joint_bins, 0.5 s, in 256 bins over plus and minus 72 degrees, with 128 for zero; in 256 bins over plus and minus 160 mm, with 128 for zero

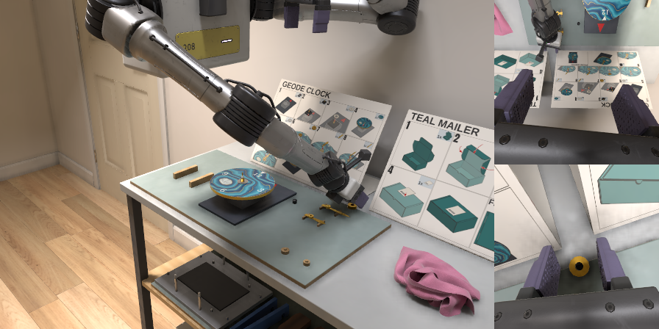R joints 63 -11 -125 66 28 -11 -127, 403 245 44, 13 72 -69, 98 -18 -1, 46. L joints 83 35 -49 144 -64 113 12, 275 145 503, 1 -5 -100, -98 18 -2, 94. Torso joints 584. Base. Camera 1006 -779 670, -64 64 -42, 70 71 1

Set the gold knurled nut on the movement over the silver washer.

127 128 128 126 127 129 128 16 128 128 128 128 128 128 128 255 128 128 128 128
